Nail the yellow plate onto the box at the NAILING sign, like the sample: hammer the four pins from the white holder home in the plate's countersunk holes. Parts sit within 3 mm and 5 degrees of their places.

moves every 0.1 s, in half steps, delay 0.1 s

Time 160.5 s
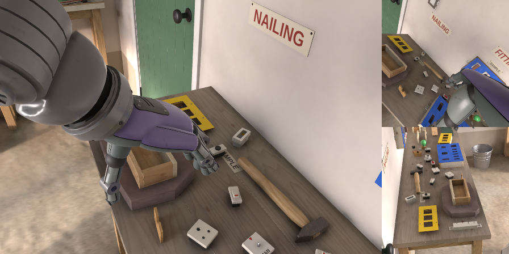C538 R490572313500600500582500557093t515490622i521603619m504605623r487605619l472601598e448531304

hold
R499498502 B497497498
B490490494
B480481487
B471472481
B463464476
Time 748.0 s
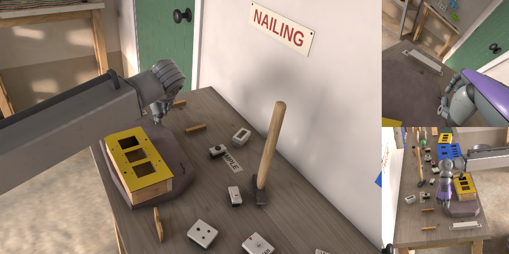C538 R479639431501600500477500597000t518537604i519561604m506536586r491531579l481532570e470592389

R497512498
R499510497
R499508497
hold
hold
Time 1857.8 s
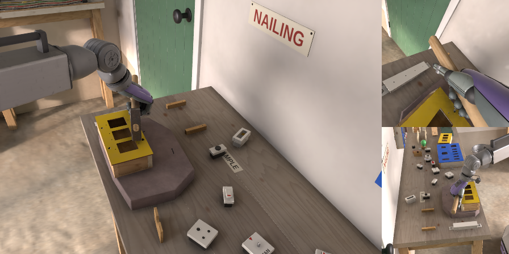C538 R463626424484598490576518562000t580581585i522536573m506529574r490525578l475529580e435575389

R496398495
R501484498
R501498498
hold
hold
hold
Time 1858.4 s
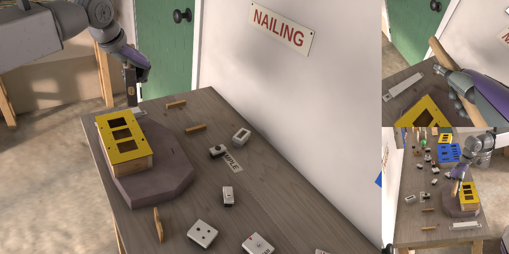C538 R462607423485598490576518562000t579581585i522535572m506529574r490524577l475529579e435554388

R501496498503492499500
R502496501507484497500
R502496501508482498500
R502496501508484498500
R501496498506490499500
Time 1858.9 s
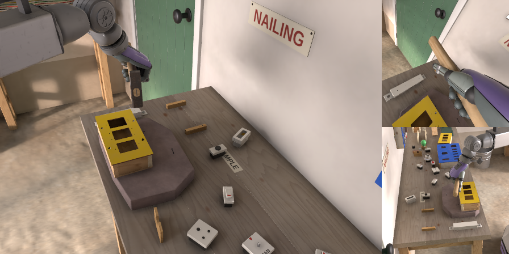C538 R462607424486599494570514570000t579581585i522535572m506529574r490524577l475529579e436555386

R501518498
R501632498
R501716498
R499570497l500499498
R501346496
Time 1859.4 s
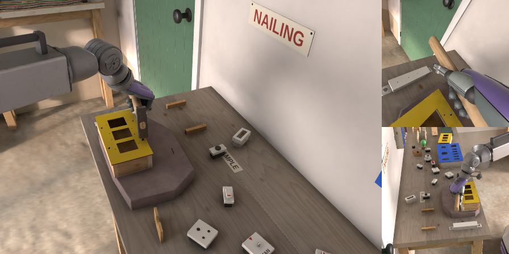C538 R463634424486599495568513572000t579581585i522535572m505528573r490524576l475528578e437574385

R497302493m500500493r499499495l500499498
R497422493
R500620500l500499498
R500718500
R499566497l500499498
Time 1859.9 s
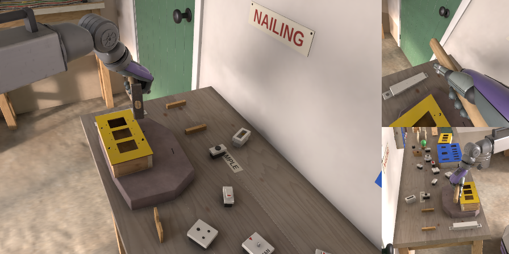C538 R463624424487599495568513572000t579582584i522536573m506528573r490524575l475527577e437563385

R501344496
R497300493r500499495l500499498
R496422495
R500620500l500499498
R503718499
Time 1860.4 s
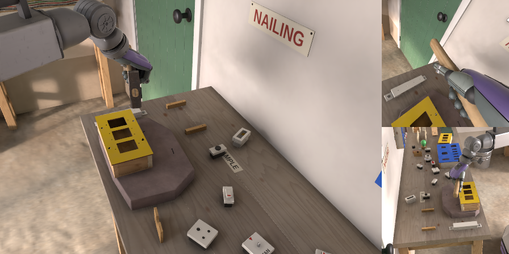C538 R463610424487599496568512572000t579582584i522536572m506528573r490524575l475527576e436556384

R499570497l500499498
R501346496r500499495
R497296493
R497400493
Rl500499498
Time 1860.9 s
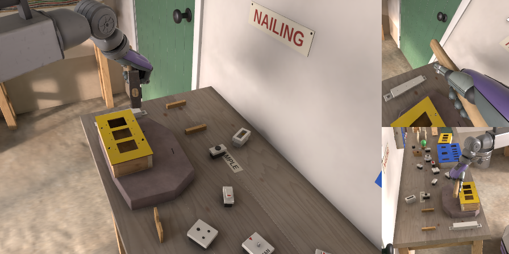C538 R463607424487599496568512572000t579582584i522535572m506528573r490523574l475526575e436557384

hold
hold
hold
hold
R501496498501496498500
R503496499506492499500
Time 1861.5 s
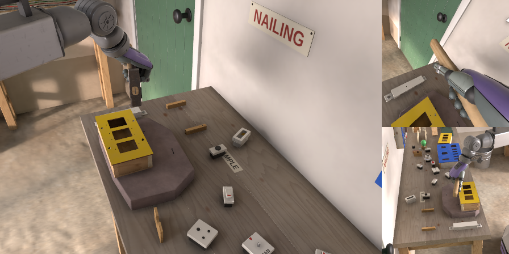C538 R463607424487599496568512572000t579582584i522535572m506528573r490523575l475526575e437556384

R504498501507490500500
R504498501506492499500
R503496499503496499500
R499518497
R501632498
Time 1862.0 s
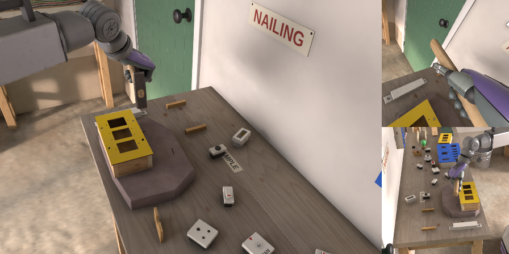C538 R464608425487599501564508577000t579582584i522535572m506528573r490523574l475526575e438557382

R499718497
R499566497l500499498
R499346497
R496298495r500499495l500499498
R496424495
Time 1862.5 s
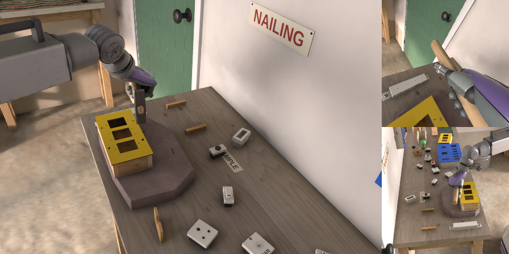C538 R464613425487599501564508577000t579583583i522535572m506529573r490523574l475526573e439567382

R500620500m499500494l500499498
R503720499
R499572497l500499498
R501346496
R497298493r500499494l500499498
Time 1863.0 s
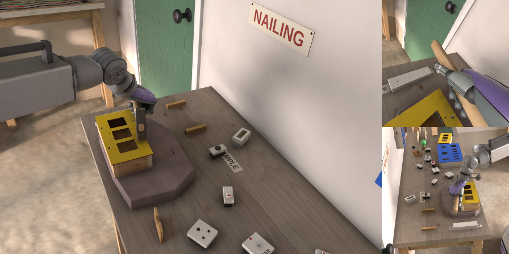C538 R464627425487599500563508577000t579583583i522535572m505528573r490523573l475525572e439578383

R497398493
Rm500500494l500499498
hold
hold
hold
hold
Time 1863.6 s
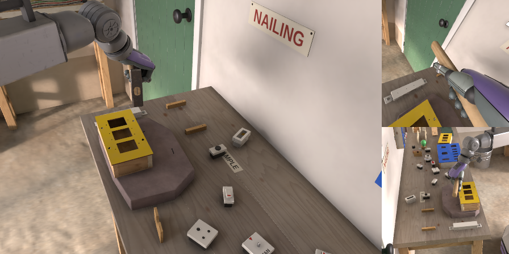C538 R464608425487599501564508577000t579583583i522535572m505528572r490523573l475524571e438557382

R501496498501496498500
R503498499504494498500
R503498499505494496500
R501498498504494498500
R501496498
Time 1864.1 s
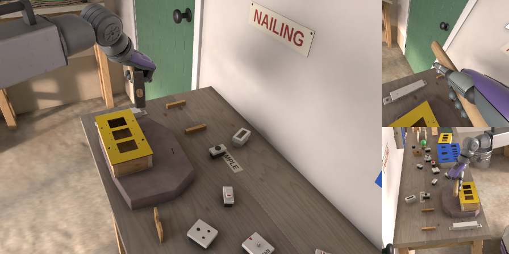C538 R464608425488599504561504579000t579583583i522535572m505528572r490523573l475524571e439558381

R501518498501498498500
R500634500
R499718497
R499572497l500499498
R499346497
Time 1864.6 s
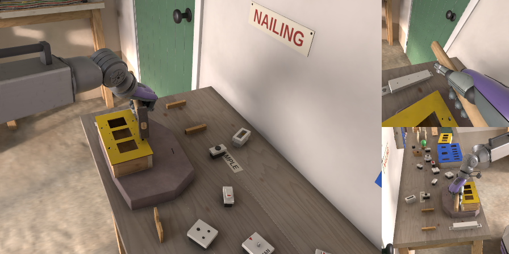C538 R465636426488599504560504580000t579583584i522535572m505528571r490522571l475524570e440578380

R497300493m500500494r499499494l500499498
R494424494
R500622500l500500498
R502720501
R502572497l500500498
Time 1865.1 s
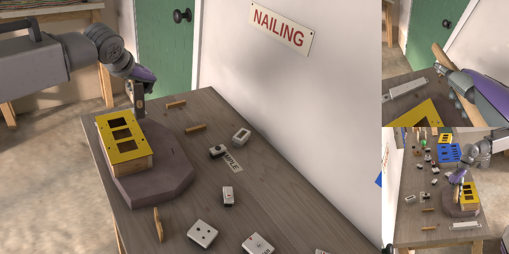C538 R464624426488599505560503580000t579584583i522535572m506528571r490522571l475523568e439566380

R499344494
R496296492l500499498
R494398494
Rl500500498
Rl500500498
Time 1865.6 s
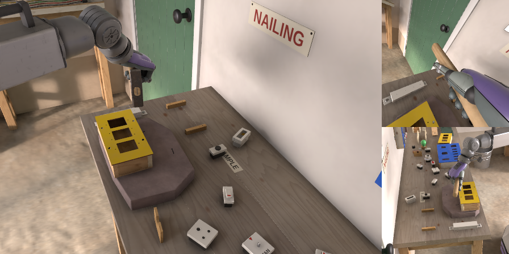C538 R464608425489599505560503580000t579584583i522535572m506528571r490522571l475523567e439559380

hold
Rl500499498
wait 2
R501496498500498500500
R502496501503496499500
R502496501506494499500l500500497
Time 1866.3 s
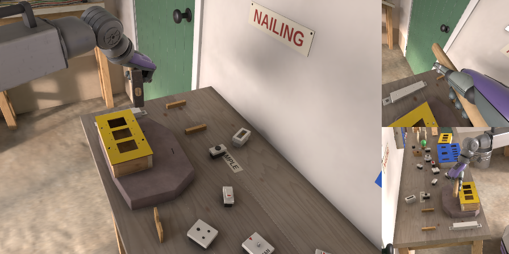C538 R465608426488599506559502580000t579584583i522535572m506528571r490522571l475523567e439559380

R500496500506494499500
hold
R499518497
R501634498
R499718497
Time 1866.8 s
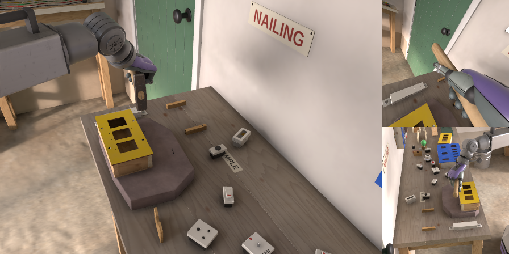C538 R465612426488599509557499582000t579584583i522535572m506528571r490522571l475523566e440561378

R499570497r500500495
R499346497
R496298495m499500494r500500495l500500498
R497422493
R500620500
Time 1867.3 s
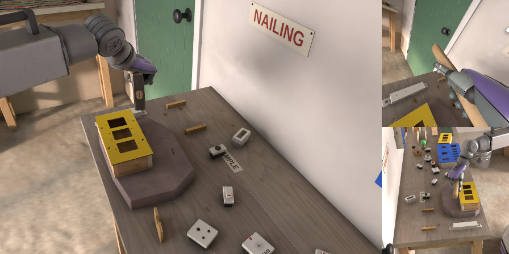C538 R465609426489599509557499582000t579584583i522535572m506528570r490522570l475523564e440562378

R503718499m500500494l500500498
R499566497
R499346494
R497296493r500500494l500500498
R497400493
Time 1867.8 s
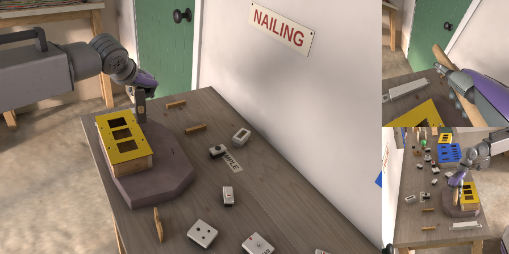C538 R465614426488599509557499582000t579584582i522535572m506528570r490522570l474523563e441570379

R500484500l500500498
hold
hold
Rl500500498
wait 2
R499496497501498498500
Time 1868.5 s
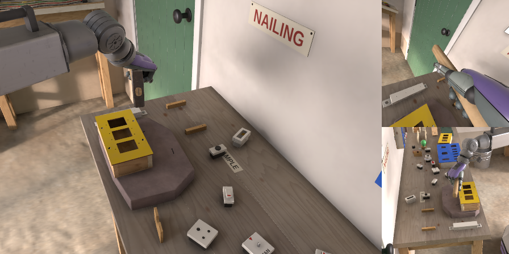C538 R465609426488599509557499582000t579584583i522535572m506527570r490522569l474523562e440560378

R500496500504496498500
R500496500506496499500
R502496501504496498500
R501496498
R499518497
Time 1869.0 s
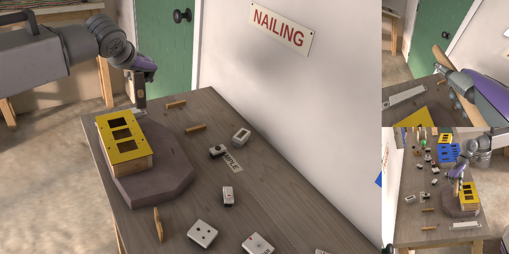C538 R465609427489598513554495584000t579584583i522535572m506527570r490522569l474523562e441561377

R499632497500500500500
R499718497l500500498
R499568497
R501346496
R497298493m500500494r500500495l500500498
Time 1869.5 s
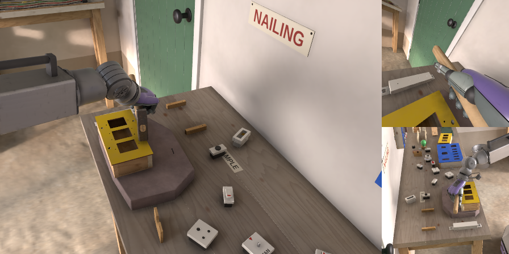C538 R465628428488598514554495584000t578585582i522535572m506528570r490522569l474523561e441582377

R497426493
R500622500l500500498
R502720501l500500498
R501568498l500500498
R501344496l500500498
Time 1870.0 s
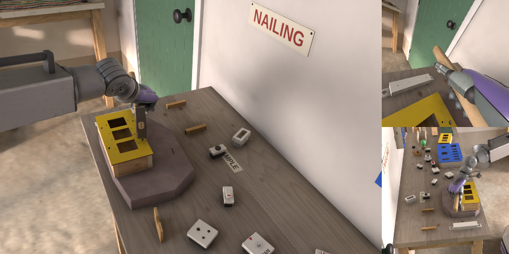C538 R465636427488598513554495584000t578585583i522535572m506527569r490522567l474523558e441581377

R497298493r500500495l500500498
R496404492m499500493l500500498
Rl500500498
Rl500500498
hold
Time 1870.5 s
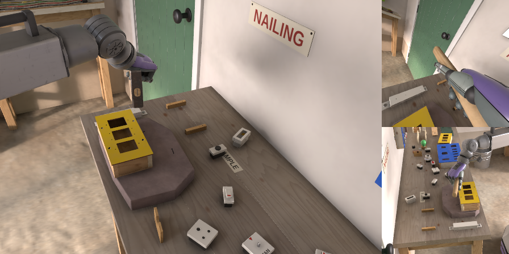C538 R465609427489598514554494584000t577586582i522535572m506527569r490522567l474523556e441561377

hold
hold
R500496500501496498500
R500496500504494498500
R500496500504492498500
R500494500504494498500
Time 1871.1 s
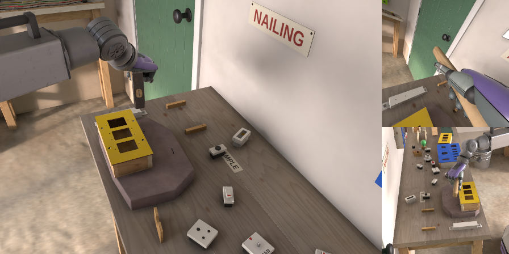C538 R465609427489598516552492585000t577586582i522535572m506527569r490522567l474523556e441562376

hold
R499518497500498500500
R499634497
R499718497l500500498
R499570497l500500498
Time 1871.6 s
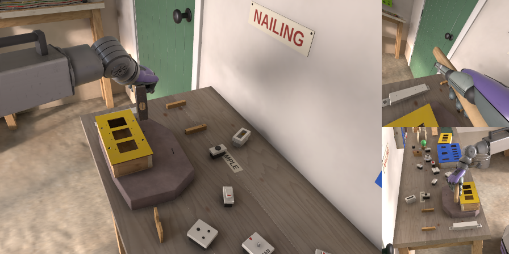C538 R465625428488598518550490586000t577586582i522535572m506527569r490522566l474523555e442570375

R499346497
R497300493m500500493r500500495l500500498
R497424493l500500498
R502622501
R502720501l500500498
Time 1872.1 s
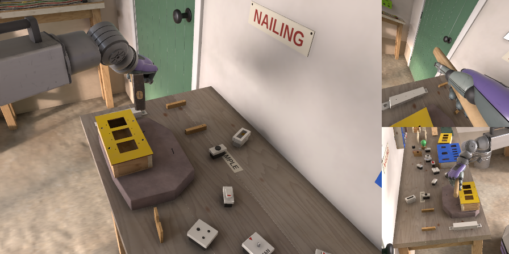C538 R465612428489598518550490586000t577586582i522535572m506526568r490522565l474523552e442564375

R499568497
R499346494l500500498
R497298493r500500495
R497398493l500500498
hold
